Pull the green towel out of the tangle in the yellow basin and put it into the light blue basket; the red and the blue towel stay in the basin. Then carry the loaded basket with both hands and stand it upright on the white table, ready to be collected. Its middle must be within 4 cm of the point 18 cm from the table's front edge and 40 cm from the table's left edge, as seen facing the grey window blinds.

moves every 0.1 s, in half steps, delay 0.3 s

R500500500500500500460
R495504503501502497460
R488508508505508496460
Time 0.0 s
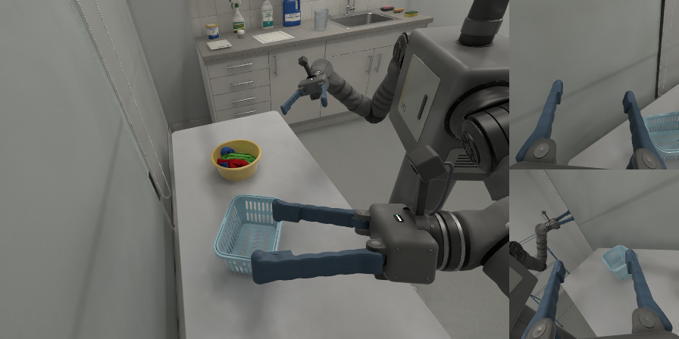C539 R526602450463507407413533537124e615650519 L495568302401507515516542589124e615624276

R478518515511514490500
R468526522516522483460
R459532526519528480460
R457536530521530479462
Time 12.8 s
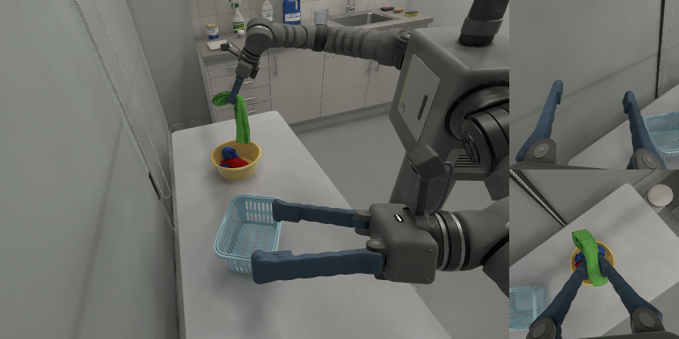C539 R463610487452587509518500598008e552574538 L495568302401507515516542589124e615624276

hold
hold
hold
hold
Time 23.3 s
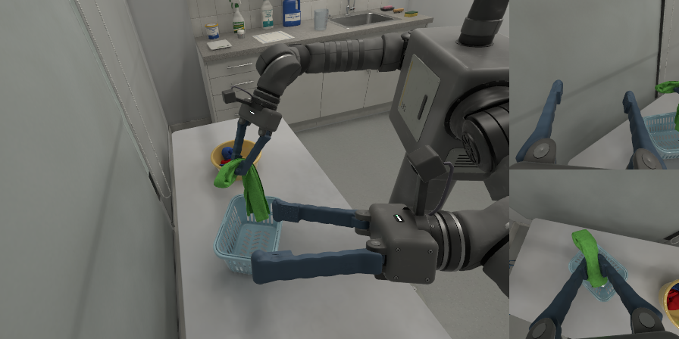C539 R477606377456583464437500577007e523574479 L495568302401507515516542589124e615624276

R500570500500498500500
R499590498e504542509
R502606499e507548510
R502612499
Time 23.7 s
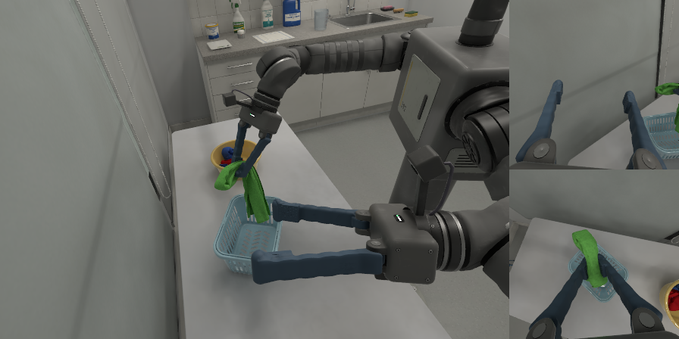C539 R477609377456583464437500577007e523576479 L495568302401507515516542589124e615624276

R504616500e510556506
R503616501e509548505
R503614501
R503610501
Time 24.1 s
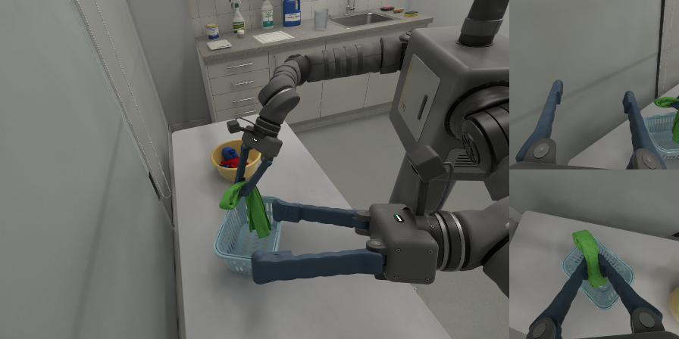C539 R477624377457583464436500577007e524585481 L495568302401507515516542589124e615624276

R504604498
R504596498e513544494
R504590498e508528494
R502582499
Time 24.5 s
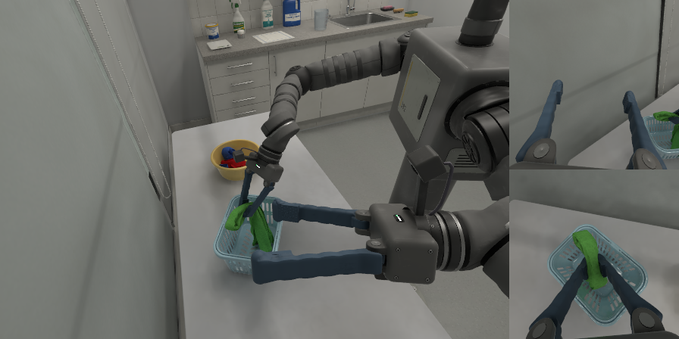C539 R477647377457583464436500577007e526595481 L495568302401507515516542589124e615624276

R503568501
R503550501
R500530500
hold
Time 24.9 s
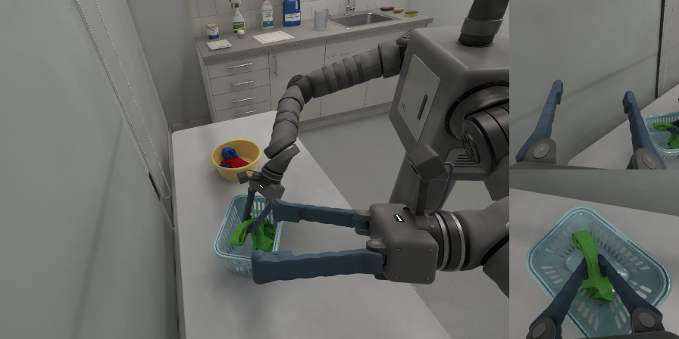C539 R478664376457583464436500577007e528602480 L495568302401507515516542589124e615624276

hold
hold
hold
hold
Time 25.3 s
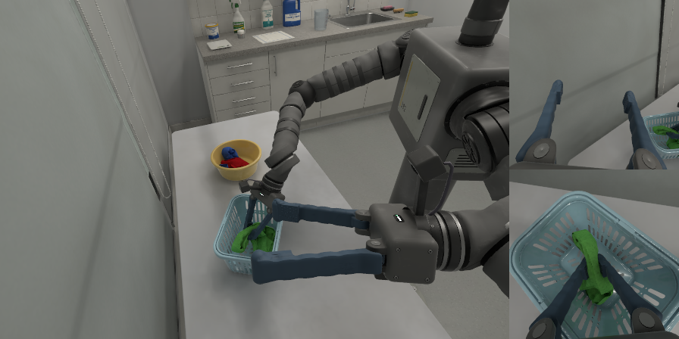C539 R478671376457583464436500577007e529606479 L495568302401507515516542589124e615624276

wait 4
R500500500500500500540 L496510506502500495460
R500500500500500500540 L494524514505500487460
R500500500500500500540 L490542525507500479460
R500500500500500500540 L487554533510498471460
R500500500500500500539 L483564539512498465460
R501496502 L482570542513498463476
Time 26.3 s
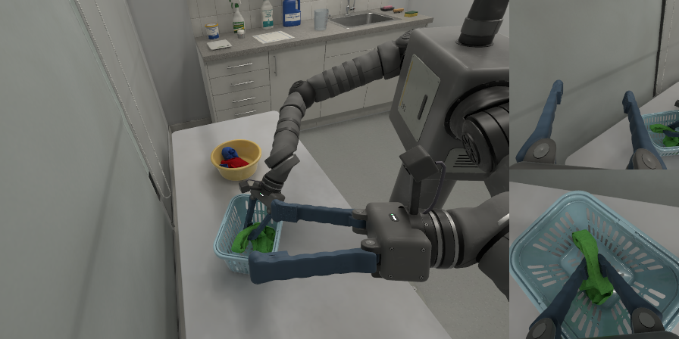C539 R478671376457583464436500577007e529606479 L495570303402510515518540590123e614623276

R504480503499502498500 L482572542515498462500
R504458505498506496500 L482572542515500462500
R506428504498510496500 L482572542515500462500
R508404507496512495500 L483572544514500460500
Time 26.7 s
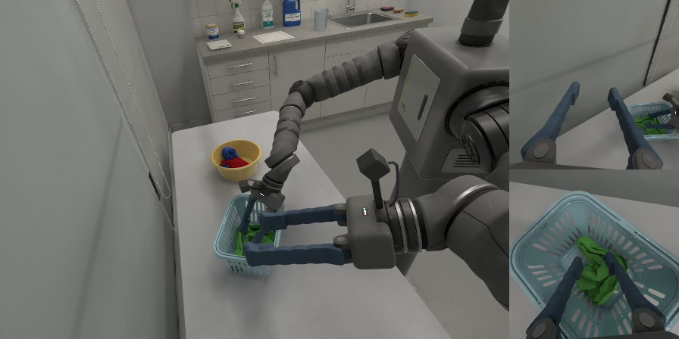C539 R478671377457583464436500577047e529606479 L491582311406530516524527593060e611616271

R511390514496514495500 L483570544514498460500
R514390524495516494500 L484570545514498460500
R514416533493524490500 L483570544515500462500
R515448540491530486500 L483570544513500463500e447414483
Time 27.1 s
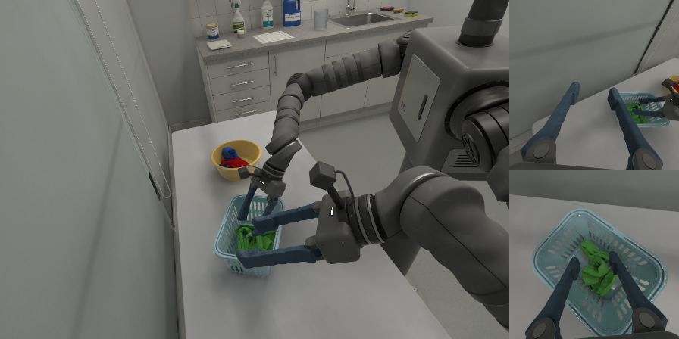C539 R479657378456583465441503581060e527599481 L488595318416550519529512595060e603607266

R515476544490534485500e501478529 L483570544513500463500e446400484
R513490545489536486500e501476530 L485570543512498461500
R511498546489538486500e504484531 L485570543515498462500
R511502546489538486500 L486568540515498462500
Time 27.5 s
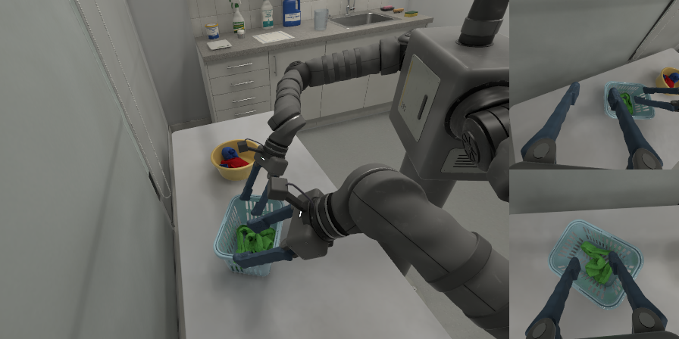C539 R482643384456584468455510588060e526591486 L485608326429566524529496596060e594593262

R513504545489536486500 L486568540515500462500
R511504546489536486500 L487570542515500462500
R511504546490538485500e509498529 L484574545513500467500
R511506546490538485500e508486530 L482578546511498472500
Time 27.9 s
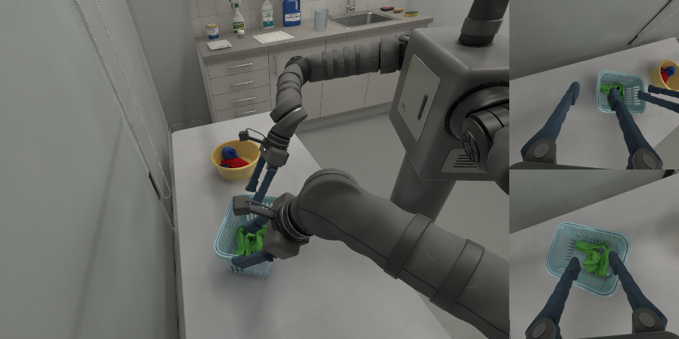C539 R483642391457586472475519595060e526588492 L482619333444578530526482595060e583569261

R513506545491536486500e508488530 L481584549
R512508543489534487500 L482584546
R509518533493526490500 L485572538
R507526523495516494500 L490552525
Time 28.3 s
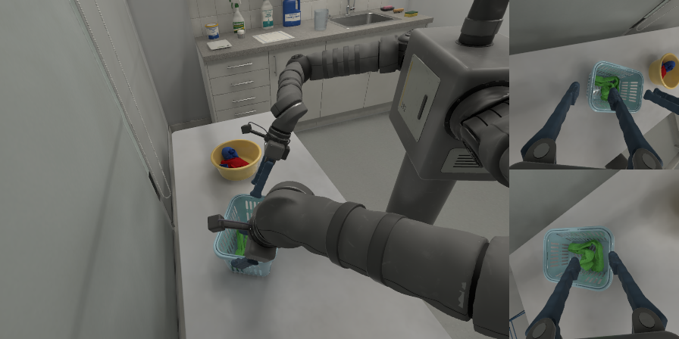C539 R485643399459588476500527596060e528589497 L479633341462585536520469593060e566550268

R503522512 L495530513
hold
hold
L500500500
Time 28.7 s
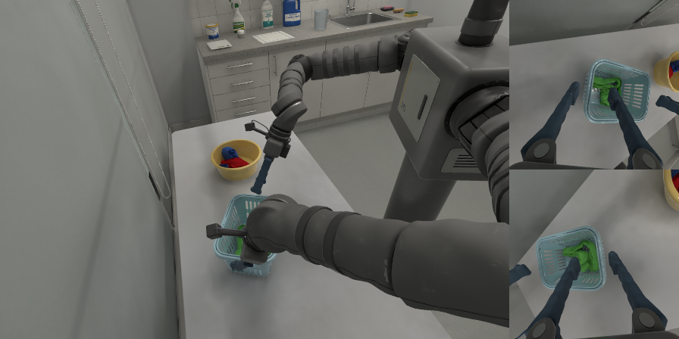C539 R487647406461589478518531593060e530591502 L476647348464586537519468593060e554549275

hold
R499502498 L498502501
R496518497 L497520504
R491538495 L495538507
R488558494 L492556511e457496534
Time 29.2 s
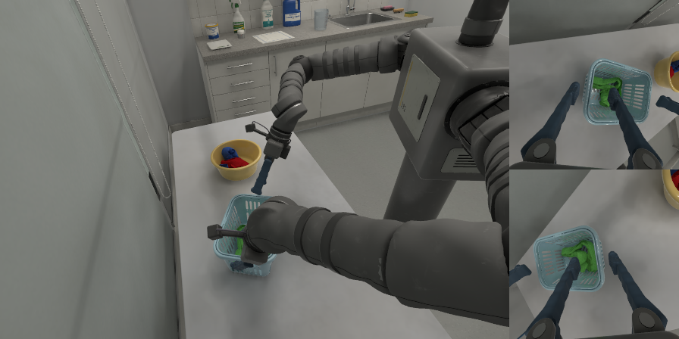C539 R487648407461589478519531593060e530592503 L476648349464586537519468593060e553550276

R488566493 L489564514e445488547
R490562494e501522488 L491560513e450494544
R493550495e497504490 L492550511
R494528496 L495530504
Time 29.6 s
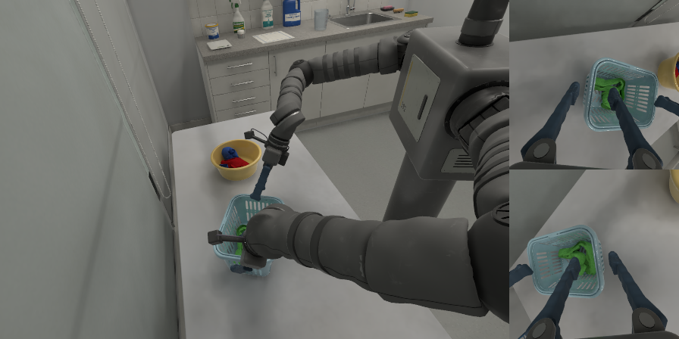C539 R486655406461589478519531593060e531595501 L475655350464586537519468593060e549550278

hold
L500502500
hold
R500502500
